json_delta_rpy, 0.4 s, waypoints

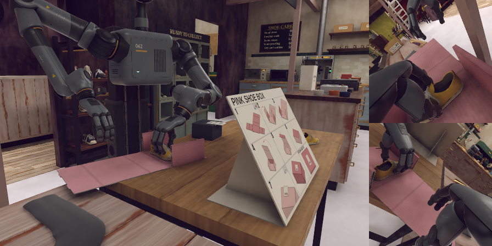R 299 -335 892, 4 -1 -100, 100 7 4, 70, tips 16 3 124, 28 90 125, 6 90 124, -16 90 121. L 414 -153 833, -2 -10 -99, 5 99 -10, 32, tips 18 -20 124, 25 -68 125, 6 -69 125, -14 -64 121. Base. Camera 1129 -695 1119, -72 66 -20, 67 74 1

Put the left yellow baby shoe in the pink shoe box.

{"right": {"position": {"x": 0.1, "y": 0.0, "z": -0.1}, "thumb": {"thumb_x": 0.1, "thumb_y": 0.4, "thumb_z": 0.0}, "index": {"index_x": 0.3, "index_y": 0.0, "index_z": -0.2}, "middle": {"middle_x": 0.0, "middle_y": 0.9, "middle_z": -0.1}, "ring": {"ring_x": 0.3, "ring_y": -0.5, "ring_z": -0.1}}, "left": {"position": {"x": 0.4, "y": 0.5, "z": -4.8}, "rotation": {"roll": 0.1, "pitch": -0.1, "yaw": 0.1}, "grip": 0.35, "thumb": {"thumb_x": -0.2, "thumb_y": 1.4, "thumb_z": -0.4}, "index": {"index_x": 0.0, "index_y": -1.2, "index_z": 0.0}, "middle": {"middle_x": 0.0, "middle_y": -1.5, "middle_z": -0.2}, "ring": {"ring_x": 0.0, "ring_y": -1.5, "ring_z": -0.1}}}
